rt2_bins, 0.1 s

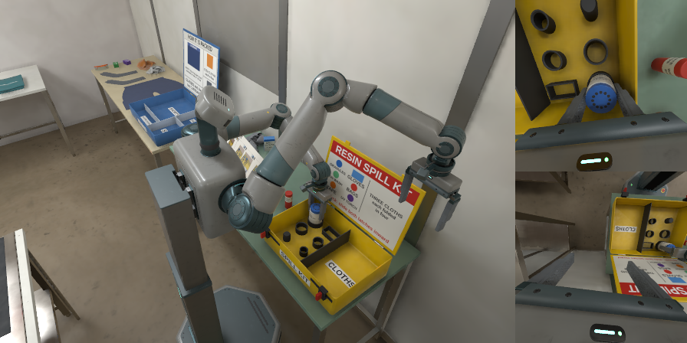R 541 -480 1345, 0 0 -100, 0 100 0, 128. L 524 -19 937, 0 0 -100, -11 99 0, 63. Base. Camera -215 -876 2094, 35 70 -63, 88 -48 -4

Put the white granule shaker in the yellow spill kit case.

0 128 128 128 128 128 128 0 128 128 127 128 128 128 149 128 128 128
